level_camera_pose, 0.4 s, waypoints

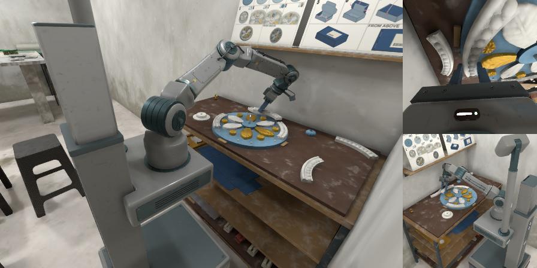R 343 384 988, -36 90 24, -55 0 -83, 33. Base. Camera 458, 1 49 87, 100 -2 0
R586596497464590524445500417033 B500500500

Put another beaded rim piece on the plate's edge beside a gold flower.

R585596498464590524444500417023
